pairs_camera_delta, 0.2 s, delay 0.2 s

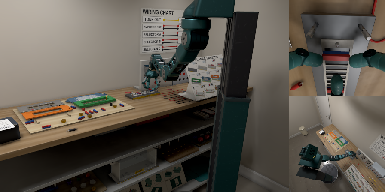R 33 -47 1747, -15 97 18, 16 21 -96, 36, tips 0 -32 137, 25 15 137, -15 9 132. Base. Camera 503, 2 -96 -29

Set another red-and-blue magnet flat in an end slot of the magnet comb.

position x=+0 y=+9 z=+2 rotation rx=+0.0 ry=-0.3 rz=-0.1 grip=-15 thumb thumb_x=+0 thumb_y=+7 thumb_z=-4 index index_x=-8 index_y=-8 index_z=-5 middle middle_x=+0 middle_y=+0 middle_z=+0 | base forward=+0 left=+0 turn_left=+0.0
